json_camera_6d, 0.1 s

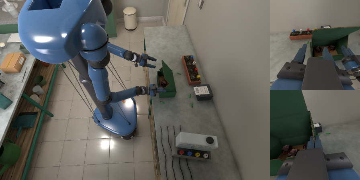R 244 -1 1215, 100 -4 -2, 2 85 -52, 6. L 162 -222 1229, 95 24 21, -16 92 -35, 58. Base. Camera 1161, -4 -52 -85
{"right": {"position": [0.244, -0.001, 1.215], "rotation": [-0.039, -0.519, -0.854, 0.019, 0.854, -0.520], "gripper": 0.006}, "left": {"position": [0.162, -0.222, 1.229], "rotation": [0.282, -0.302, -0.911, -0.155, 0.922, -0.354], "gripper": 0.058}, "base": [0.000, 0.000, 0.000]}

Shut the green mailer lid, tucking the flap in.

{"right": {"position": [0.244, -0.001, 1.215], "rotation": [-0.038, -0.519, -0.854, 0.019, 0.854, -0.520], "gripper": 0.004}, "left": {"position": [0.175, -0.238, 1.195], "rotation": [0.319, -0.234, -0.918, -0.245, 0.915, -0.319], "gripper": 0.081}, "base": [0.000, 0.000, 0.000]}
